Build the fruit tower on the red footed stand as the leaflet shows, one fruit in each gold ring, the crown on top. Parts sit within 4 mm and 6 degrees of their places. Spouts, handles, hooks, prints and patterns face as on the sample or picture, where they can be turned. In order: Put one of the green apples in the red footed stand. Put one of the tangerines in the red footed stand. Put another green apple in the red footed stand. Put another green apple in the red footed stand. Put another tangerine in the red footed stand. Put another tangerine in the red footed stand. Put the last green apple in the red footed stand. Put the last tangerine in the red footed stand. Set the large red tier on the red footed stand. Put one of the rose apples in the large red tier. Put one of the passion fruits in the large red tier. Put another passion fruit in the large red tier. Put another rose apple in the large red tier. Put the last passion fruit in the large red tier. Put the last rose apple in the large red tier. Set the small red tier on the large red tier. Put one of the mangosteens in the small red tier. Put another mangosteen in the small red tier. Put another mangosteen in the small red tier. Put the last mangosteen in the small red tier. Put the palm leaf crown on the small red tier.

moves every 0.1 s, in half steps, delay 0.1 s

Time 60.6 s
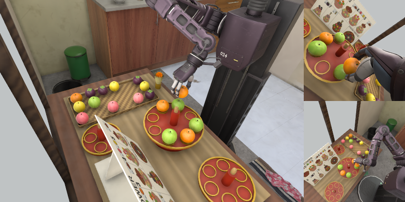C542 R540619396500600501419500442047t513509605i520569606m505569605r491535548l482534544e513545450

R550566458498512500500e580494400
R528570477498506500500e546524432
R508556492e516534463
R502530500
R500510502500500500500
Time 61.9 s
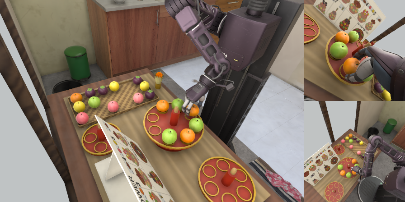C542 R550634387500600500414500449047t513509605i520569606m505569605r491535548l482534544e528546428

hold
R501508504
R501518504
R503524503
R502522502
hold
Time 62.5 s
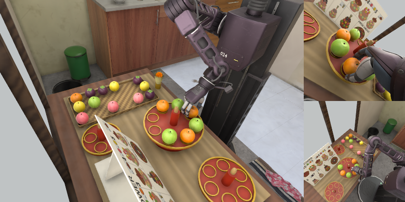C542 R550637388500600500414500449047t513509605i520569606m505569605r491535548l482534544e528548427

hold
R502500500
hold
hold
Rt500504500i500498500m500499500
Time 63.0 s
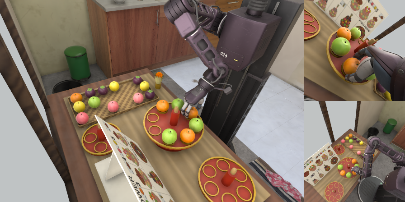C542 R550638388500600500414500449047t512509605i520569606m505569605r491535548l482534544e528549426

Rt501500500i500501500m500499500
Rt500498500i500502500m500502500
Rt500496500i500504500m500504500
Rt500493500i500507500m500508500r500500502l500500501
hold
Rt500497500m500504500r500499505l501499505
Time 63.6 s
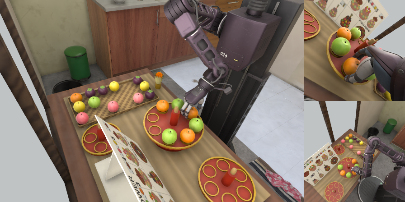C542 R550639388500600500414500449055t512505605i521573606m505573605r491535548l482534544e528549426

Rl501499504
R502484502i499500500r500499504l500500503
R502458500l500500501
R488434503500502500500l500500501
R463424510500504500500r500500501e485438559
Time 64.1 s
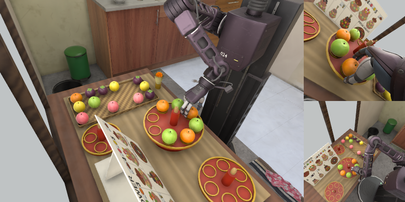C542 R550635388500600500414500449062t512502605i520577606m505577605r492534554l482534548e528547428

R432434517502508500500r500500501
R405456524500512500500l500500501
R391480527500516500500
R385492528500518500500e456500576
R385498528500518500500e464504568
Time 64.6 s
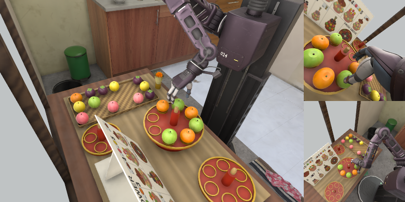C542 R533622392501600500410501456062t512502605i520576606m505577605r492534555l482533550e520538445

R387500528500518502500
R387502528500520502500e463528562
R385506528500522502500e460540560
R385508528500522502500e467540553
R387510528500522502500e470546548
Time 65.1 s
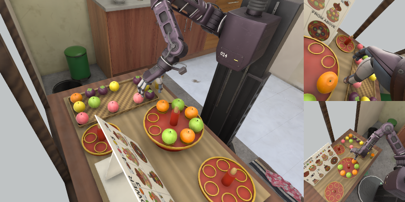C542 R504623399501600500404501471062t512502605i520576606m505577605r492534555l482533550e510542461

R389512527500522502500e475544536
R389514527500522500500e477548534
R387514526500522500500e481548525
R387518528498520502500e482556519
R387520528498520502500e486552509
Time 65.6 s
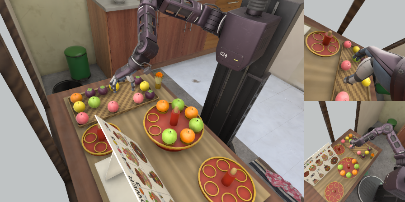C542 R476626406502600501401502489062t512502605i520576606m505577605r492534555l482533550e504554471

R389524527500518502500e489552498
R393532524500516502500e491560488
R399542523498514502500
R420552518498510502500
R451556511498506502500
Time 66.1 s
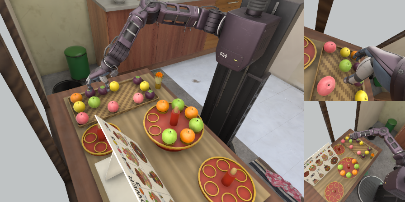C542 R448634413502600500400502504062t512502605i520576606m505577605r492534555l482533550e501567470

R482546500
R498524498500502502500
R503506497
hold
hold
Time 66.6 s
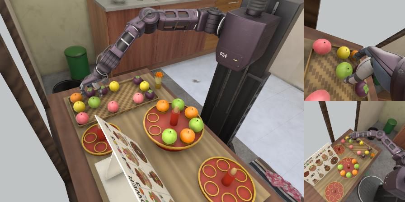C542 R441643415501600500400501508062t512502605i520576606m505577605r492534555l482533550e502575465

hold
hold
hold
R503496497
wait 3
R504522501498500502500
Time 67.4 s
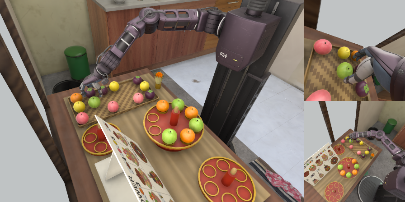C542 R441642414501600500400501508062t512502605i520576606m505577605r492534555l482533550e502575465

R504546501
R502560502
R502552500
R504532499
hold
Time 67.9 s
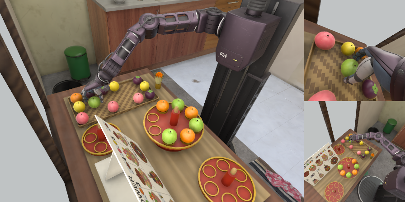C542 R441652414500600500400500508062t512502605i520576606m505577605r492534555l482533550e502581463

hold
hold
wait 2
R500498502
hold
hold
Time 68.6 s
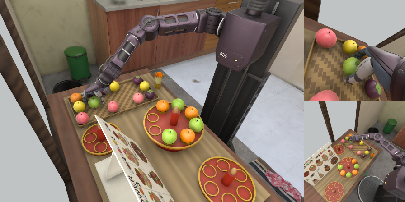C542 R441654414500600500400500508062t512502605i520576606m505577605r492534555l482533550e502582463

hold
Rt500503500i500497500m500495500
hold
Ri500497500m500495500
Rt500503500i500497500m500495500
Ri500496500m500495500
Rm500495500
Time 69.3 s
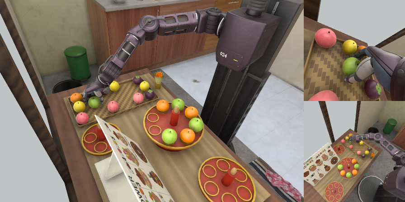C542 R441654414500600500400500508053t513505605i520572606m505571605r492534555l482533550e502582463

Rt500498500i500496500m501500500
Ri500496500m500501500
Ri500496500
Rt500501500i500500499m500498500
Rt501507500i500499500m500495499r500500498l501500499
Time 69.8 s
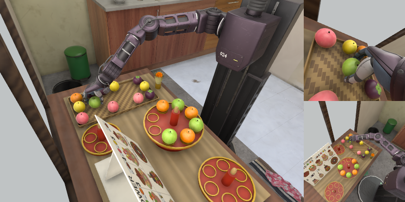C542 R441654414500600500400500508053t512503605i520568606m505570605r492534555l482533550e502582463

Rt501508500l501500498
Ri500497500m500496499r500500497
Rt500507500i500496500l500500498
R502494500m500495500r500500498l500500498
R502470500r500500498
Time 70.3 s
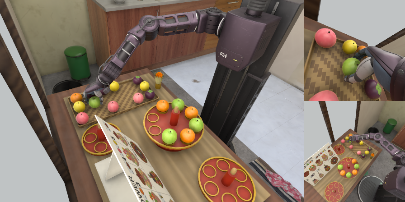C542 R441654414500600500400500508050t513506605i520568606m505568605r492534552l482533547e502582463

R508446498r500500498l500500498e495464513
R532430487500496500500
R558430475500492500500m500496499r500501498l500501498
R582440463500490500500
R597454458500488500500e501454506
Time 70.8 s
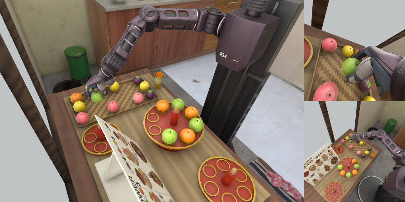C542 R448641411500600500400500504049t513505605i520568606m505567606r492534550l482534545e501574467

R606464453500484500500e503458497
R606466451500482500500t499507500r500501499
R606470451502482500500
R606470451502482498500
R608474451500482498500e510476471
